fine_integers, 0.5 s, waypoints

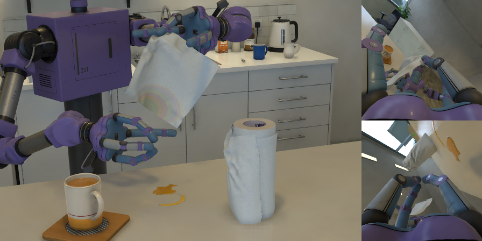R 760 -345 1147, 96 26 -3, -26 96 -9, 134, tips 0 -15 179, 15 0 179, 0 138 162, -15 0 179. L 730 -260 1411, -12 -99 -3, 0 -3 100, 0, tips 0 13 183, 115 0 177, 3 -1 180, -116 0 177. Camera 1782 -1286 1633, -67 69 -29, 72 69 -2
75958,-34450,114655,-2803,15815,1367,13379,0,-1524,17869,1474,-27,17906,4,13815,16154,-1499,9,17906,73009,-26013,141099,15982,-998,-975,0,0,1267,18256,11541,9,17717,339,-135,17964,-11588,-17,17719

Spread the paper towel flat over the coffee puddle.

76675,-34885,115354,-1890,15974,1960,13334,0,-1437,17813,1461,-28,17906,4,13821,16146,-1486,9,17906,73087,-26318,139948,15976,-993,-980,0,0,-2499,15550,11580,10,17646,-24,4317,14333,-11628,-17,17717
